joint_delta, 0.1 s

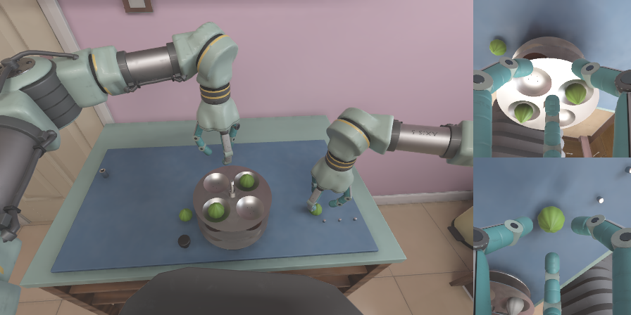R joints 88 42 -102 109 -124 93 25, 469 -198 74, 1 0 -100, -97 -26 -1, 46, tips 0 -31 146, 27 16 147, -27 16 147. L joints 95 22 -88 92 -121 114 -2, 511 70 197, -3 -2 -100, 83 -56 -1, 47, tips 0 32 147, 27 -16 147, -27 -15 147. Torso joints 362. Base. Camera 108 4 598, 69 5 -72, 7 -100 0

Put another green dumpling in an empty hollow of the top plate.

R500501500501500500501499t500500500i500500500m500500500 L494611521605511490515499t500500500i499500500m500500500 B500500500
